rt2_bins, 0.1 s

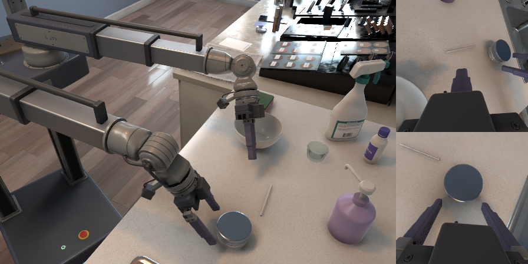R 872 216 47, 34 32 -88, 67 -74 0, 80. L 800 424 77, 56 -35 -75, 14 -86 50, 0. Camera 1172 -93 681, -58 50 -65, 65 76 1

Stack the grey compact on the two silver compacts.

0 119 120 132 133 122 128 0 128 128 128 128 128 128 253
